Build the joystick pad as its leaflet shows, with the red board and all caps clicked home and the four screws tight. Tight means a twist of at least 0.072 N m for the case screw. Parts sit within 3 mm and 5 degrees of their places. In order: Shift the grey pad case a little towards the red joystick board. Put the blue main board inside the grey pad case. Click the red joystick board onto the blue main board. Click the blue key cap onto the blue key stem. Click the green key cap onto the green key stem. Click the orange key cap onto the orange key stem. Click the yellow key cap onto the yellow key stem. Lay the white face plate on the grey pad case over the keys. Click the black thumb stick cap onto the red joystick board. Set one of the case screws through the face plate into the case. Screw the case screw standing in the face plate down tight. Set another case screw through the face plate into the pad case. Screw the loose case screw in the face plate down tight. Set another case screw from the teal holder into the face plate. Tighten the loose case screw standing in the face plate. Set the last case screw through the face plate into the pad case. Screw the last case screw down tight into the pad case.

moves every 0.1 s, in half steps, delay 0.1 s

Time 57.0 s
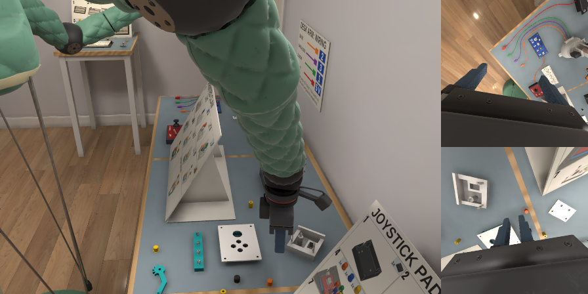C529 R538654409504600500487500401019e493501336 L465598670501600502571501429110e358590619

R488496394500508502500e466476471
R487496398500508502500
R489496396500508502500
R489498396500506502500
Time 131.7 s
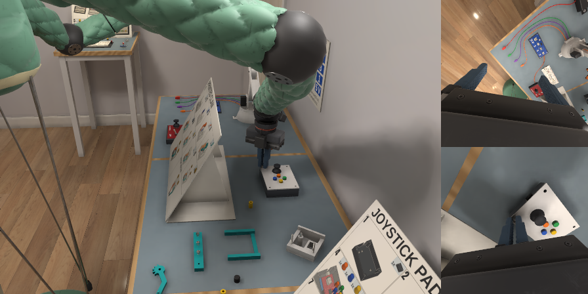C529 R538666517500600500585500448007e531541411 L465598670501600502571501429110e358590619

R498498499500590498500
R498498499502604500500
R498498499500608500500e496518507
R496498499500606500500
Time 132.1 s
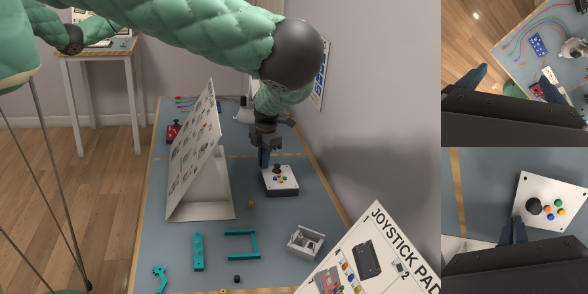C529 R539666517500600500534500406007e529544409 L465598670501600502571501429110e358590619

R496498499500606500500
R496498499500608500500
R496498499500608500500
R496498499500608500500e494522510
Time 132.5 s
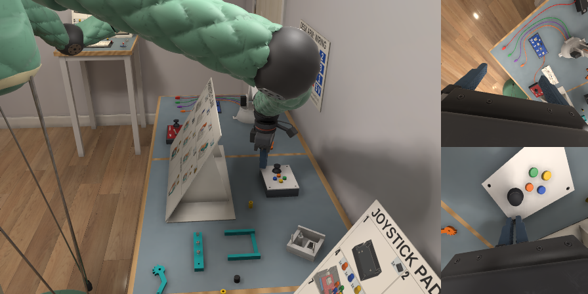C529 R539666517500600500446500416007e528548407 L465598670501600502571501429110e358590619

R496498499500608500500
R496498499500606500500
R498498499500606500500
R498498499500606500500e494522510
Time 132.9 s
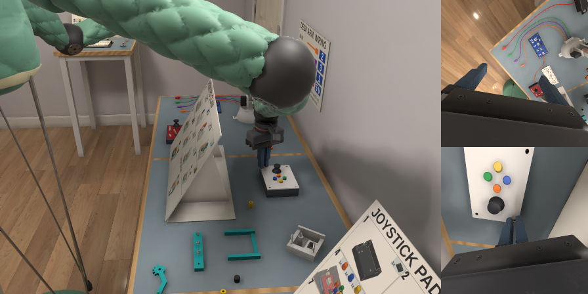C529 R538666517500600500402500482007e526552405 L465598670501600501571501429110e358590619

R496498501500606500500
R496498501500608500500
R498498500500608500500
R498498500500606500500
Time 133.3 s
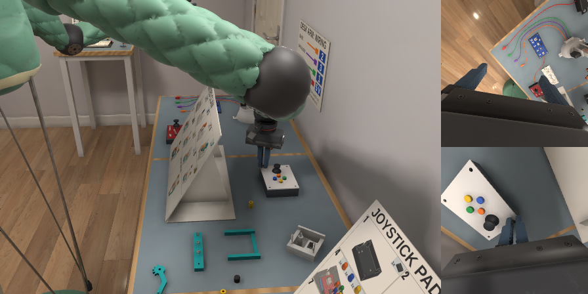C529 R538666517500600500414500550007e524555404 L465598670501600502571501429110e358590619

R498498500500606500500e492522510
R496498499500604500500
R496498499500606500500
R496498499500608500500
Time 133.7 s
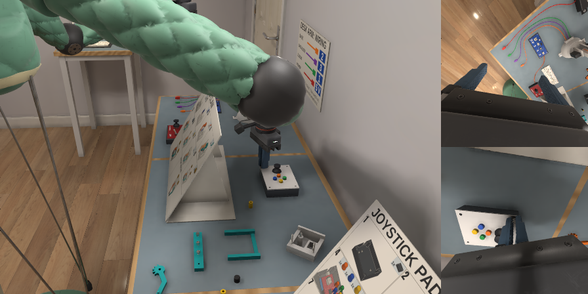C529 R539666517500600500477500597007e522559402 L465598670501600501571501429110e358590619

R498498500500608500500e492526510
R498498500500606500500
R498498500500608500500
R498498499500606500500
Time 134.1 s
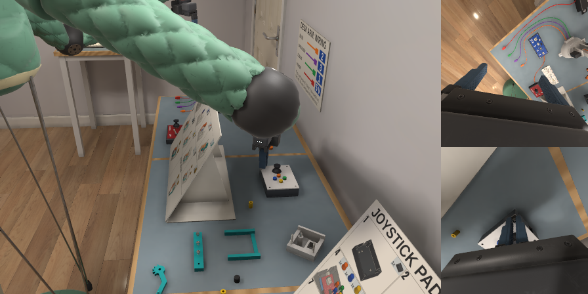C529 R539666517500600500556500583007e519563401 L465598670501600502571501429110e358590619

R498498499500598500500
R498498499500562500500e495516514
hold
hold
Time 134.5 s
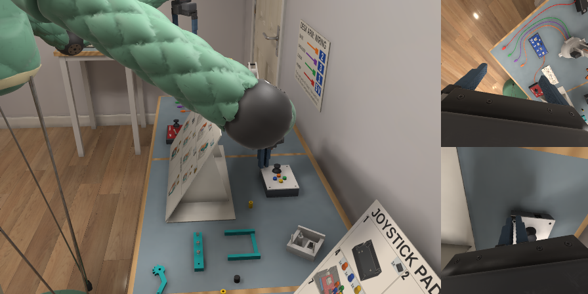C529 R539666517500600500592500539007e518565400 L465598670501600502571501429110e358590619

R498498499500500500500
R498498499500500500510
R498498499500500498508
hold
hold
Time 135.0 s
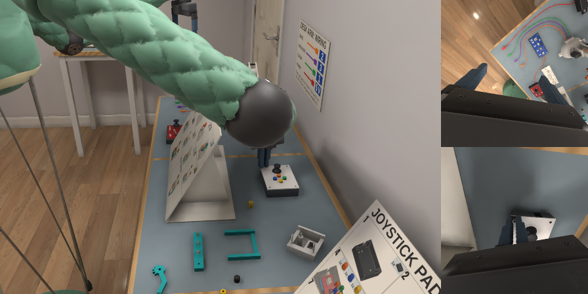C529 R539666517500600500592500539007e518565400 L465598670501600502571501429110e358590619

hold
hold
R498496500500498500500
R496496501500488500500
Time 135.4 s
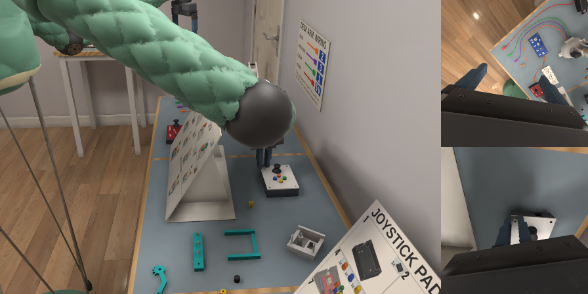C529 R539666517500600500592500539015e518565400 L465598670501600502571501429110e358590619

R496496501500472500500
R498494500500442500500
R498496500500410500500
R498496500500396500500
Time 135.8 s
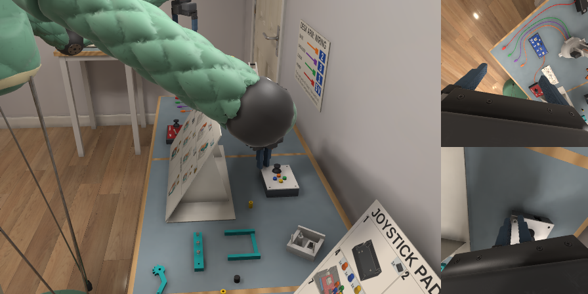C529 R538666517500600500574500567015e519564401 L465598670501600502571501429110e358590619

R498496499500394500500
R498496499500396500500e514484521
R498496500500396500500
R498496500500396498500
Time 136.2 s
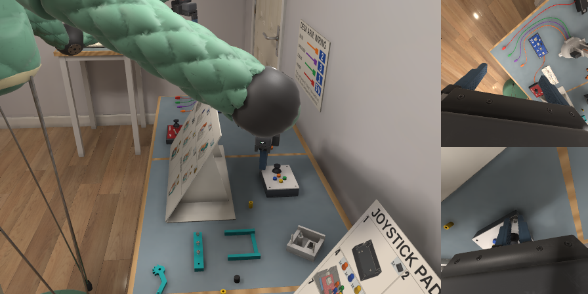C529 R539666517500600500503500600015e522559402 L465598670501600502571501429110e358590619

R496496499500394500500
R496496499500394500500
R498496500500396500500e512486524
R498496499500396500500
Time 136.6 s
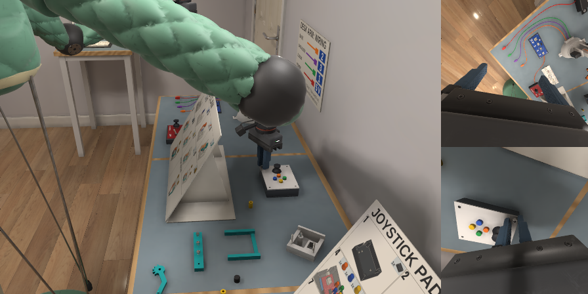C529 R538666517500600500429500570015e524555404 L465598670501600502571501429110e358590619

R500494500500396500500
R498498500500396500500
R496496501500396500500
R496496499500396500500e512488522
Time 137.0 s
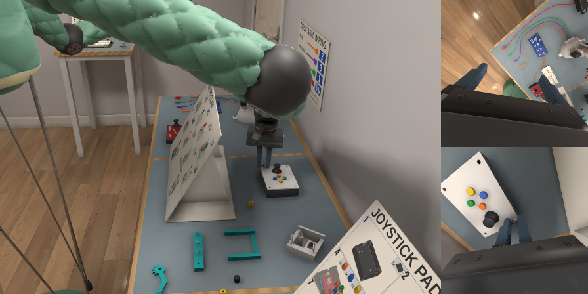C529 R539666517500600500401500488015e526552405 L465598670501600502571501429110e358590619

R498494500500396500500
R498496500500396500500
R498496499500394500500
R498496499500396500500
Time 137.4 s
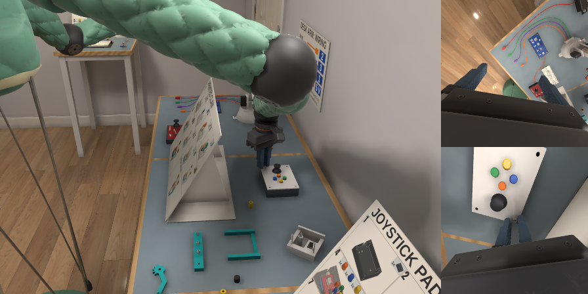C529 R539666517500600500432500426015e528548407 L465598670501600502571501429110e358590619

R498496499500394500500e511486526
R498496499500394500500
R498496500500396500500
R496498501500394500500
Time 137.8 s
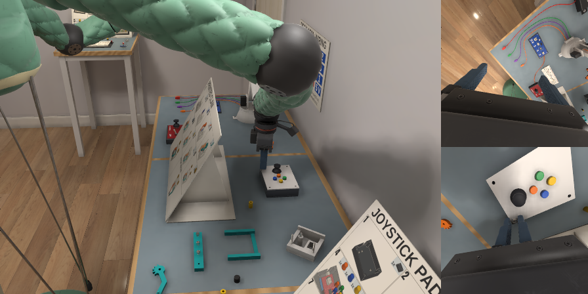C529 R539666517500600500507500400015e529544409 L465598670501600502571501429110e358590619

R498496500500396498500
R498494499500394498500
R496496499498402500500
R496496499498438500500
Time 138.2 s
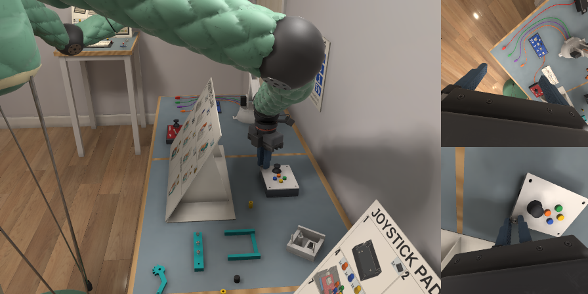C529 R539666517500600500576500435015e530542410 L465598670501600502571501429110e358590619

hold
R498498499500498500500
hold
hold
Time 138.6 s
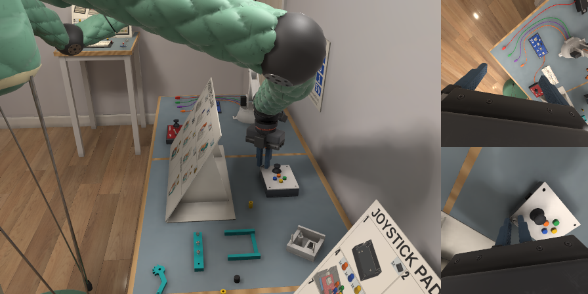C529 R539666517500600500586500450015e531542410 L465598670501600502571501429110e358590619

R498496500500500500485
hold
hold
hold
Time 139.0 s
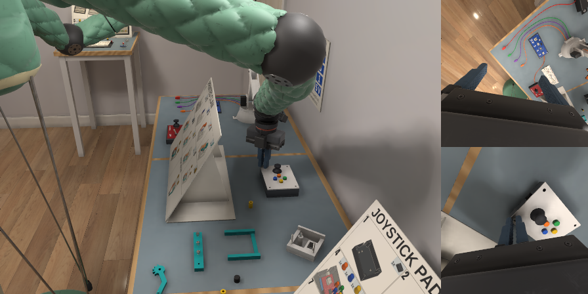C529 R539666517500600500586500450007e531542411 L465598670501600502571501429110e358590619

R496496499500502498500
R496496499500512498500
R496496501500528500500e502504516
R498496500500560500500
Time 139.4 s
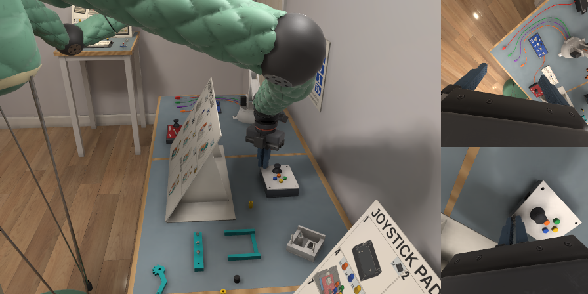C529 R539666517500600500581500441007e531541411 L465598670501600502571501429110e358590619

R498496500500590500500
R498496499500604500500
R498496499500604500500
R498496499500606498500
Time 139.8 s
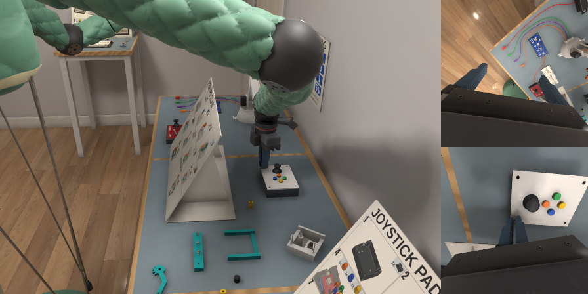C529 R539666517500600500520500402007e529545409 L465598670501600502571501429110e358590619

R498496499500608498500e496518509
R498496500500606500500
R498496500500608500500
R496498499500606500500
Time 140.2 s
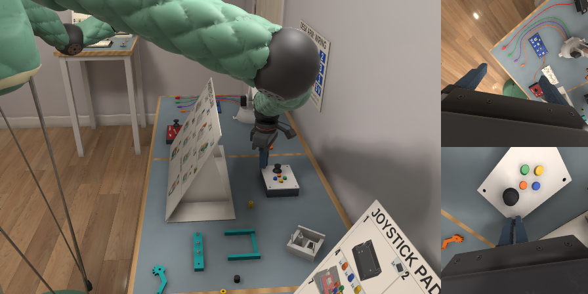C529 R539666517500600500434500425007e528548407 L465598670501600501571501429110e358590619

R496496499500606500500
R496496499500606498500
R498496500500608498500e494520510
R498496500500606500500
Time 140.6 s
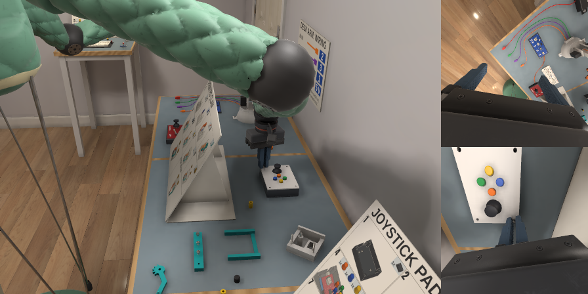C529 R539666517500600500401500486007e526551405 L465598670501600502571501429110e358590619

R498496500500608500500
R496498499500606498500
R496496499501608498500e494522508
R498496500502606500500
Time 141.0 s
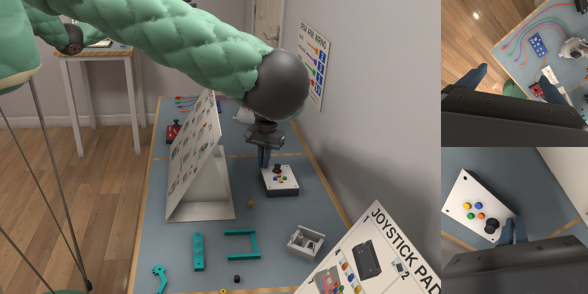C529 R539666517500600500429500571007e524555404 L465598670501600502571501429110e358590619

R498496500500606500500
R498498499498606500500
R498496500500606500500
R498496500500606498500e492522510
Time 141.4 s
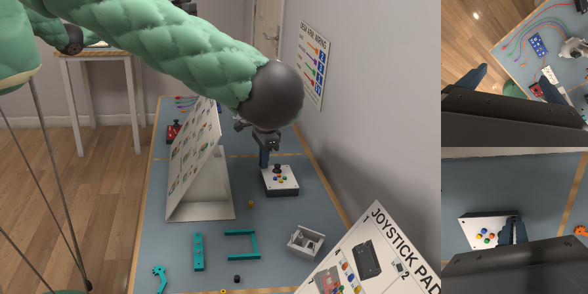C529 R539666517500600500493500600007e522559402 L465598670501600502571501429110e358590619

R496496499500604498500
R496496501500606500500
R496498499500606500500
R498496499500606500500e490526509
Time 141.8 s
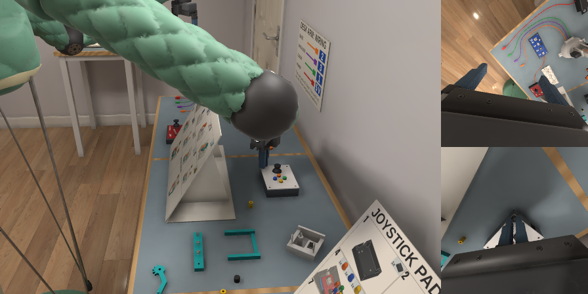C529 R538666517500600500568500574007e519564401 L465598670501600502571501429110e358590619

R498496499500598500500
R498496500500560500500
R498496500500522500500
hold
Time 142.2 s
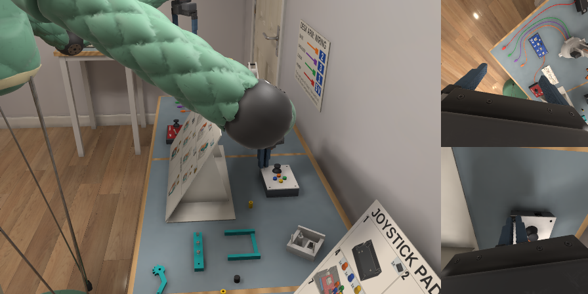C529 R539666517500600500594500534007e518566400 L465598670501600502571501429110e358590619

hold
R498496499500500498510
R498496499500500498508
hold
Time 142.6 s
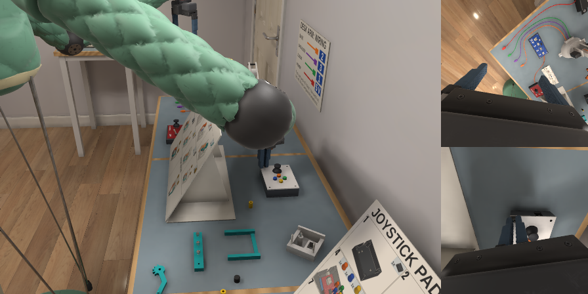C529 R539666517500600500594500534015e518566400 L465598670501600502571501429110e358590619

hold
R498498500500498500500
R498498500500488500500
R496496501500472500500
